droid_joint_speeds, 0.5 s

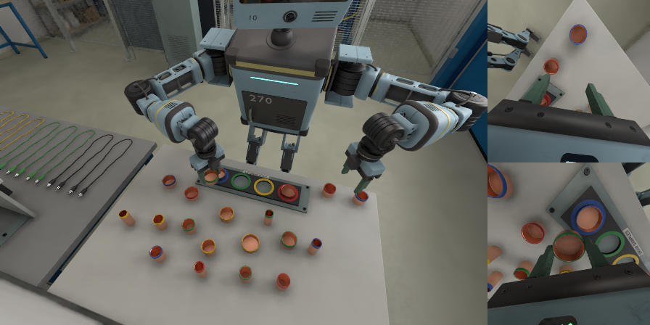R joints 103 38 -85 112 83 -92 14, 442 -149 89, 0 -1 -100, -87 50 0, 57. L joints 115 74 -87 131 94 -93 -4, 366 325 153, 1 -1 -100, 87 49 1, 70. Torso joints 446. Base. Camera 876 118 727, -63 -20 -75, -30 95 0

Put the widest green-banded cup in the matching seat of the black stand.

[-0.09, -0.43, -0.10, 0.10, -0.13, 0.03, 0.54, 0.57, 0.01, 0.00, 0.01, 0.00, 0.01, -0.01, 0.00, 0.37, -0.003, 0.000, 0.000, 0.000]
